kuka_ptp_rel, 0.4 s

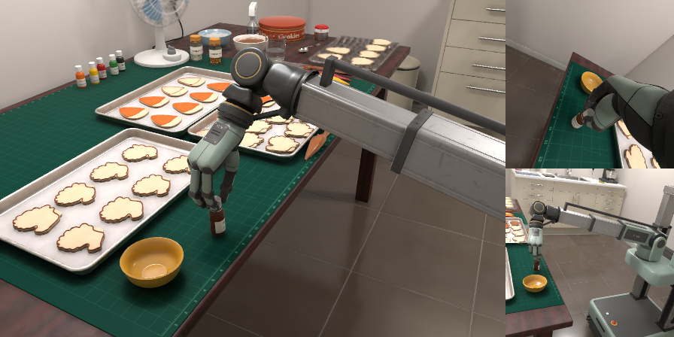R joints 7 100 164 157 39 -93 -77, 770 29 78, 0 4 -100, 27 96 3, 11, tips 15 35 123, 24 60 125, 7 62 125, -10 43 55. Torso joints 393. Camera 407 583 535, 40 -76 -51, -88 -47 0

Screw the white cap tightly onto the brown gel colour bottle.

PTP_REL {A1 -0.96, A2 -0.62, A3 -26.2, A4 -26.0, A5 -5.19, A6 15.01, A7 17.18}
GRIP(0.0)
SET_thumb({thumb_x 0.6, thumb_y 4.7, thumb_z -1.9})
SET_index({index_x -0.4, index_y -2.0, index_z -0.8})
SET_middle({middle_x -0.7, middle_y -1.6, middle_z -0.6})
